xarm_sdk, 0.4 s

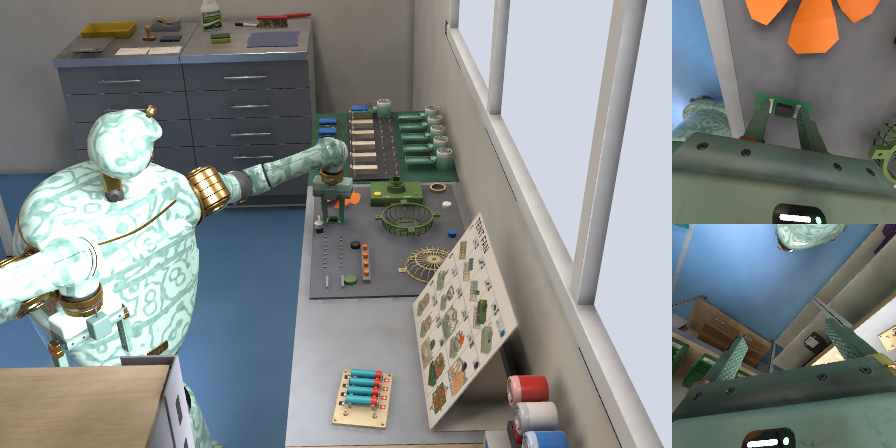R 378 -259 278, 0 0 -100, 0 100 0, 110. L 101 710 27, -1 0 -100, 88 47 -1, 38. Base. Camera 1338 -746 1113, -56 66 -50, 78 63 -3
right.set_servo_cartesian([378.4, -259.2, 277.6, -179.9, -0.2, 180.0])
right.set_gripper_position(850)
left.set_servo_cartesian([100.9, 709.7, 27.1, -179.5, -0.5, 117.9])
left.set_gripper_position(293)
base.move(0.0, 0.0, 0.0)

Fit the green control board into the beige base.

right.set_servo_cartesian([378.4, -259.3, 277.6, -179.9, -0.2, 180.0])
left.set_servo_cartesian([101.1, 709.8, 24.7, -179.5, -0.6, 117.9])
